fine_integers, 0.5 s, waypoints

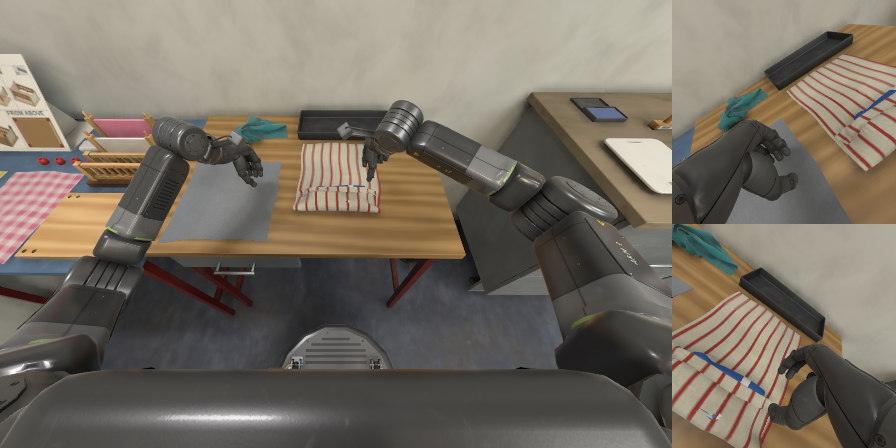R 569 -93 898, -6 6 -100, 100 -1 -6, 45, tips 15 17 124, 24 76 125, 6 77 125, -10 40 66, -21 39 59. L 551 233 885, -8 -21 -97, -99 13 6, 26, tips 15 -26 125, 21 -67 125, 4 -67 125, -13 -68 122, -27 -70 109. Base. Head 0 54. Camera 90 1 1357, 54 0 -84, 0 -100 0
56872,-9316,89771,-21733,-21538,-22,4470,1504,1678,12431,2385,7627,12536,601,7670,12533,-984,3978,6602,-2126,3864,5940,55089,23285,88512,19353,-22025,1540,2597,1541,-2617,12464,2069,-6707,12541,417,-6721,12546,-1259,-6806,12175,-2740,-7004,10926,0,0,0,-2,9487

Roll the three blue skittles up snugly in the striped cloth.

54188,-7896,89780,-22612,-22417,-1597,3689,1499,2028,12440,2377,7211,12541,598,7335,12532,-1011,4026,6614,-2085,3863,5956,53864,26180,88250,18926,-22426,2502,2636,1532,-2596,12419,2067,-6713,12539,406,-6719,12561,-1286,-6732,12206,-2738,-7010,10924,15,0,-2,7,9487
